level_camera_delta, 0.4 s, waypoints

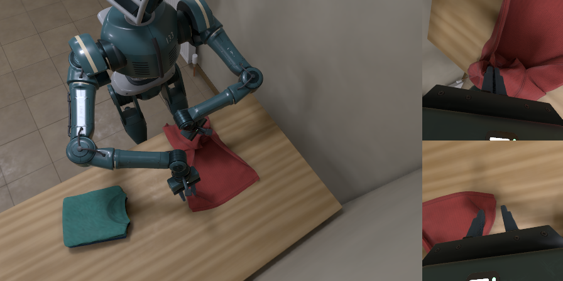R 3 1101 294, 19 93 -31, -85 0 -53, 36. L 51 1123 587, 37 89 25, -56 43 -71, 3. Base. Camera 2010, 7 90 43, 100 -8 0

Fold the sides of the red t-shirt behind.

R499509495500499500500 L484524490502492490498 B500500500
